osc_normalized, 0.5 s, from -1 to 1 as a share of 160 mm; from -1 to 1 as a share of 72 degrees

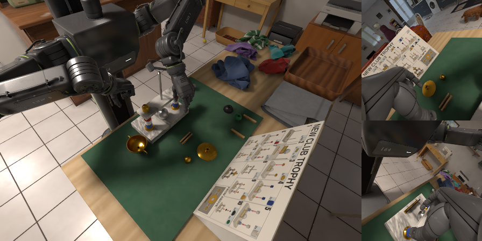R 348 -131 217, 0 0 -100, -26 96 0, 25, tips 12 13 104, 12 66 106, 5 36 62, -8 33 56, -18 33 50. L 506 1 205, -1 0 -100, -97 25 1, 35, tips 13 -7 105, 12 -72 105, 5 -37 63, -8 -34 56, -18 -33 50. Base. Camera 777 -321 657, -39 47 -79, 74 67 3

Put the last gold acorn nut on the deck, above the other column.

[-0.023, -0.025, 0.001, 0.000, 0.000, 0.000, 0.37, 0.000, 0.000, 0.000, 0.000, 0.000, 0.000, 0.000, 0.000, 0.000, 0.000, 0.000, 0.000, 0.000, 0.000, 0.000, 0.395, -0.279, -0.530, 0.000, 0.000, 0.000, 0.14, 0.000, 0.000, 0.000, 0.000, 0.000, 0.000, 0.000, 0.000, 0.000, 0.000, 0.000, 0.000, 0.000, 0.000, 0.000, 0.000, 0.000, 0.000]
